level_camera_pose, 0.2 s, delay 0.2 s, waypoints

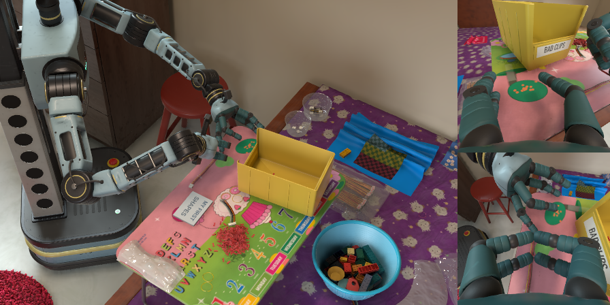R -41 1472 1340, 35 70 62, 89 -5 -45, 0, tips 19 -7 108, 19 7 108, -19 9 109, -19 -9 109. L 36 1500 1404, 50 33 -80, -84 -3 -54, 64, tips 19 14 131, 19 -66 131, -19 -66 131, -19 67 131. Camera 2259, 0 75 67, 100 0 0
R490868585535570562589495455000t500500500i500500500m500500500r500500500 L509875601550533420416497446064t500500500i500500500m500500500r500500500

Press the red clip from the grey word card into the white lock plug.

R492868588550529582586499448000t500501500i500499499m500498498r500502498 L509876601550535421415499447064t500500501
